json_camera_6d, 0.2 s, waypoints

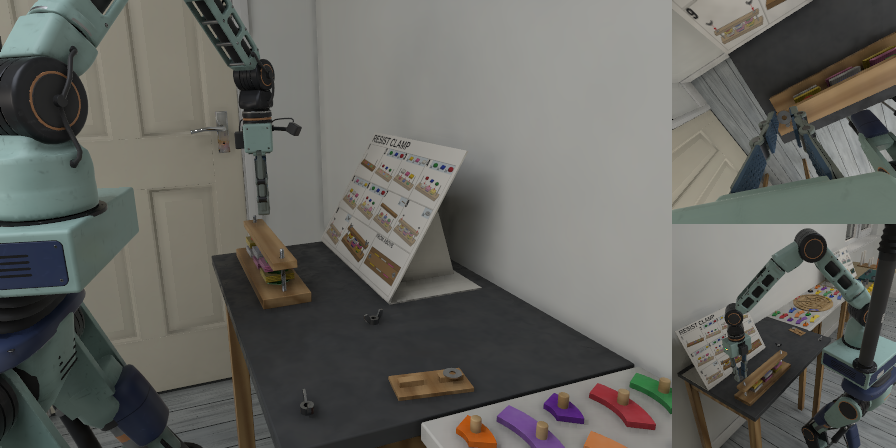R -164 -46 1173, 3 96 27, 11 26 -96, 23. Base. Camera 386, -3 -96 -26
{"arm": {"position": [-0.164, -0.046, 1.173], "rotation": [0.993, -0.064, 0.100, 0.113, 0.264, -0.958], "gripper": 0.023}, "base": [0.000, 0.000, 0.000]}

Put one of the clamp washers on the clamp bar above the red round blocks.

{"arm": {"position": [-0.172, -0.044, 1.172], "rotation": [0.993, -0.064, 0.099, 0.113, 0.264, -0.958], "gripper": 0.017}, "base": [0.000, 0.000, 0.000]}
